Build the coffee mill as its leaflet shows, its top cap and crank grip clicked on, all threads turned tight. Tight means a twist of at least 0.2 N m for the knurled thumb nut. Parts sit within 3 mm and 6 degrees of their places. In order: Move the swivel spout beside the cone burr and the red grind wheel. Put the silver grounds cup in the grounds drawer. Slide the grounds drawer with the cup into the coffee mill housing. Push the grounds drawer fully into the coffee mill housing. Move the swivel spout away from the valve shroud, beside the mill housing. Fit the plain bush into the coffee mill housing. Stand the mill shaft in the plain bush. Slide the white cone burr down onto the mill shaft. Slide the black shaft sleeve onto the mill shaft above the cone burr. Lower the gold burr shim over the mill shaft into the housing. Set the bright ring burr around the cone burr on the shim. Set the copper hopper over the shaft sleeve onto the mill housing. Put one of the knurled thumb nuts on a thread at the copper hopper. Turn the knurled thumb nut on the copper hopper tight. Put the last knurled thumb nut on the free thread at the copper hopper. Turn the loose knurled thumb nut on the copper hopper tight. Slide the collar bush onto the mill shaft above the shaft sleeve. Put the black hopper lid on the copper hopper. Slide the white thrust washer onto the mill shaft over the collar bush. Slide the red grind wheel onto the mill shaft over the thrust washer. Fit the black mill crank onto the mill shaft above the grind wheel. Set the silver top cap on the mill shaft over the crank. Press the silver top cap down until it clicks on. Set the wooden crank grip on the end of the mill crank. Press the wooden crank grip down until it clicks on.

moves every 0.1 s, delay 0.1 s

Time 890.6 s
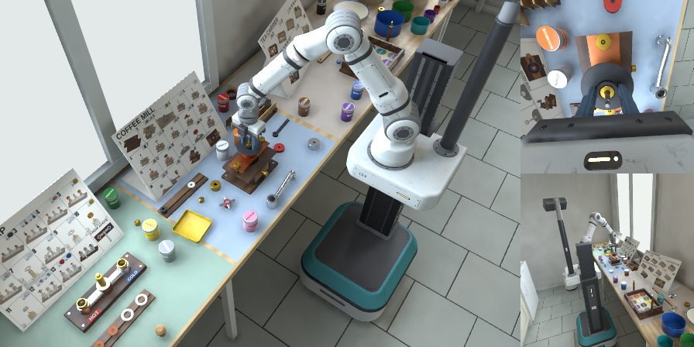C552 R492815532500600500582500442037e559693528

R500500500500500500511
hold
hold
hold
hold
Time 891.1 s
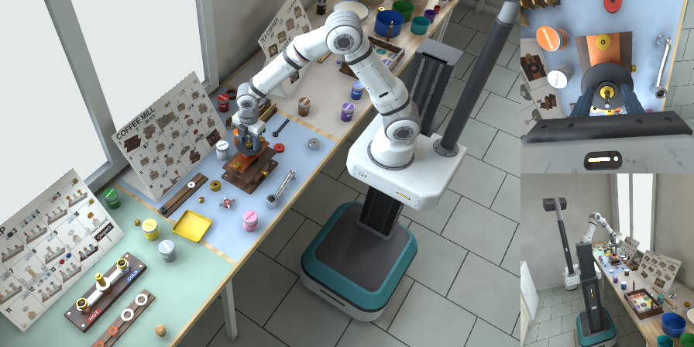C552 R492815532500600500582500442048e559693528

hold
R500492501
R500482501
R499467500
R496460498500500501493
R480471492
